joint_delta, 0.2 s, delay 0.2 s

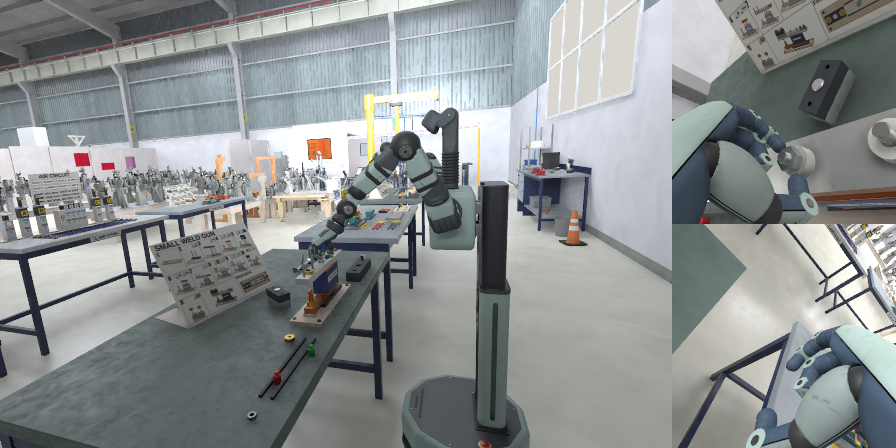R joints 158 53 44 87 75 -13 -52, 509 -408 314, 0 0 -100, 98 -20 0, 26, tips 13 13 91, 13 66 91, 5 37 62, -8 34 55. L joints 162 26 2 121 34 2 5, 479 355 163, 0 -1 -100, -85 -52 0, 15, tips 14 -20 90, 14 -58 91, 5 -37 62, -9 -34 55. Torso joints 720. Base. Camera 51 1452 518, 31 -93 -19, -95 -31 -6

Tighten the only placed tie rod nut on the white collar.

R501500500501501500500501t500500500i500500500m500500500r500500500 L353333586349728246988499t500500500i500501500m500500500r500500500 B500500500
